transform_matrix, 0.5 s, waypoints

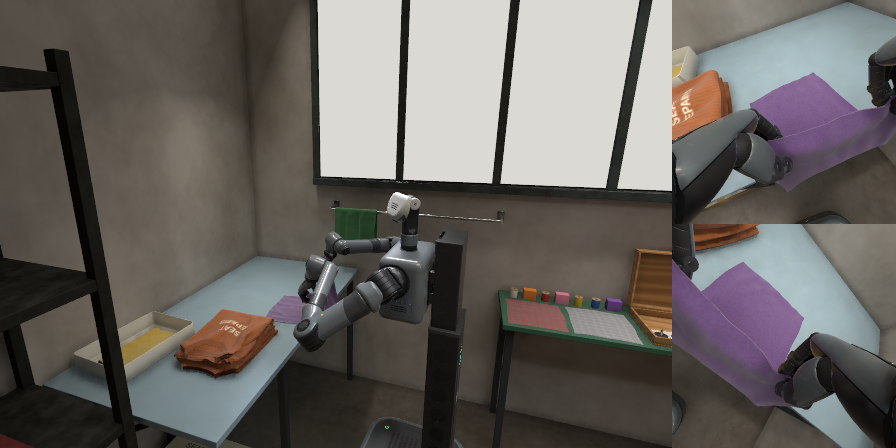R 490 -196 930, -32 -15 -94, 94 7 -33, 0, tips 17 42 122, 24 56 125, 6 54 123, -13 50 121. L 469 -6 925, -27 -37 -89, -94 -8 32, 0, tips 17 -43 121, 24 -57 124, 6 -57 124, -13 -52 121. Base. Camera -263 1351 1680, 40 -88 -26, -91 -42 -1
right matrix: -0.119 0.940 -0.320 0.490 0.986 0.075 -0.149 -0.196 -0.117 -0.333 -0.936 0.930; gripper: 0.000; thumb: 0.017 0.042 0.122; index: 0.024 0.056 0.125; middle: 0.006 0.054 0.123; ring: -0.013 0.050 0.121
left matrix: 0.188 -0.943 -0.273 0.469 -0.927 -0.078 -0.367 -0.006 0.325 0.322 -0.889 0.925; gripper: 0.000; thumb: 0.017 -0.043 0.121; index: 0.024 -0.057 0.124; middle: 0.006 -0.057 0.124; ring: -0.013 -0.052 0.121
base: 0.000 0.000 0.000

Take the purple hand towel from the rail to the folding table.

right matrix: -0.126 0.922 -0.366 0.522 0.986 0.075 -0.151 -0.193 -0.112 -0.380 -0.918 0.892; thumb: 0.019 0.057 0.116; index: 0.023 0.043 0.120; middle: 0.006 0.051 0.122
left matrix: 0.205 -0.926 -0.316 0.498 -0.926 -0.079 -0.369 -0.004 0.317 0.369 -0.874 0.891; thumb: 0.019 -0.055 0.116; index: 0.024 -0.048 0.121; middle: 0.006 -0.053 0.122
